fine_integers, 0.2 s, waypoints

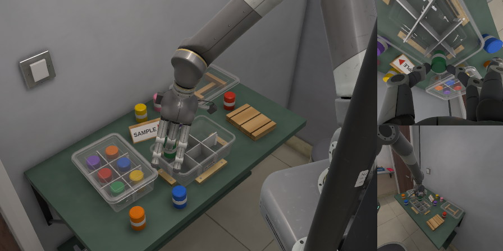R 469 304 113, 6 24 -97, -94 34 3, 37, tips 0 -35 176, 30 117 163, 0 25 178, -30 113 166. Base. Camera -369 475 930, 72 -20 -67, -28 -96 -2
46883,30357,11265,-16832,24188,2472,3651,0,-3458,17597,3034,11741,16339,0,2523,17793,-3034,11345,16632,0,0,0

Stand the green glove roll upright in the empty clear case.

46851,30365,8498,-16840,24187,2517,3263,0,-3329,17571,3034,11766,16318,0,2266,17784,-3034,11897,16142,-3,0,1
